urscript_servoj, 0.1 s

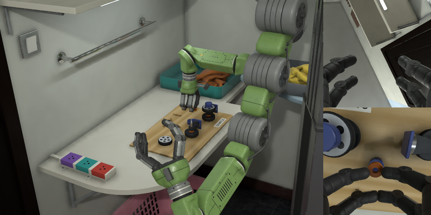R joints 19 -32 55 70 142 114 49, 380 -300 842, -1 -1 -100, 27 96 -1, 14, tips 18 -17 131, 18 13 131, -18 6 129, -18 -6 129. L joints 60 25 -5 53 -116 160 -26, 409 451 1153, 43 -53 73, 89 11 -45, 61, tips 19 39 147, 18 -39 147, -18 -39 147, -18 39 147. Torso joints 809. Base. Camera 233 1407 1697, 14 -89 -44, -99 -14 -4
servoj([0.3264, -0.5615, 0.9653, 1.2227, 2.4756, 1.9928, 0.8614]) # right
rq_move(226) # right
set_thumb([0.018, -0.017, 0.131]) # right
set_index([0.018, 0.013, 0.131]) # right
set_middle([-0.018, 0.006, 0.129]) # right
set_ring([-0.018, -0.006, 0.129]) # right
servoj([1.0533, 0.4355, -0.0870, 0.9194, -2.0216, 2.7845, -0.4605]) # left
rq_move(131) # left
set_thumb([0.019, 0.039, 0.147]) # left
set_index([0.018, -0.039, 0.147]) # left
set_middle([-0.018, -0.039, 0.147]) # left
set_ring([-0.018, 0.039, 0.147]) # left
set_torso([0.809])
set_base([0.000, 0.000, 0.0000])

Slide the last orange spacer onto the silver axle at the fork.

servoj([0.1862, -0.6053, 1.0085, 1.2422, 2.4680, 2.0255, 0.6881]) # right
rq_move(255) # right
set_thumb([0.018, -0.012, 0.129]) # right
set_index([0.018, 0.006, 0.127]) # right
set_middle([-0.018, 0.003, 0.128]) # right
set_ring([-0.018, -0.003, 0.127]) # right
rq_move(130) # left
set_base([0.000, 0.000, -0.0001])
